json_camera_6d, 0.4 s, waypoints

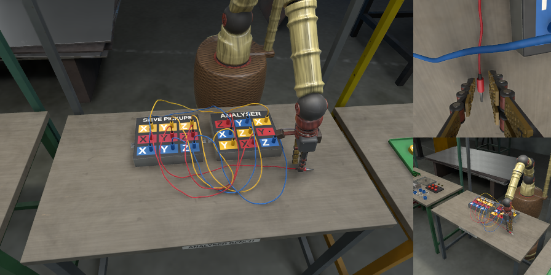R 337 94 964, 14 66 74, 4 -75 66, 24. Base. Camera 809, 3 -66 -75
{"arm": {"position": [0.337, 0.094, 0.964], "rotation": [-0.989, 0.066, 0.133, 0.038, -0.751, 0.659], "gripper": 0.024}, "base": [0.000, 0.000, 0.000]}

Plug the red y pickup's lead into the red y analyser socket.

{"arm": {"position": [0.336, 0.104, 0.975], "rotation": [-0.989, 0.074, 0.127, 0.029, -0.746, 0.665], "gripper": 0.000}, "base": [0.000, 0.000, 0.000]}
